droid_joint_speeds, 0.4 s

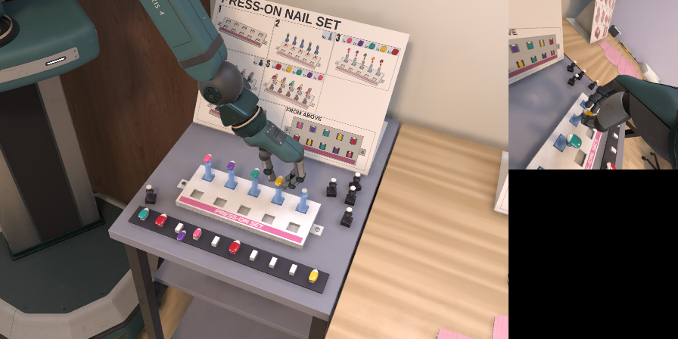R joints -40 48 101 -6 1, 518 399 65, 0 1 -100, 78 63 0, 15, tips 15 30 124, 24 60 125, 6 60 126. Torso joints 650. Base. Camera 1100 -26 828, -59 37 -72, 51 86 2

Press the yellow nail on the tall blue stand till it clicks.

[0.00, -0.03, 0.01, 0.01, 0.00, 0.84, 0.000, 0.005, 0.000, 0.000, 0.003, 0.000, 0.000, 0.008, 0.000, 0.000, 0.000, 0.000, 0.000]
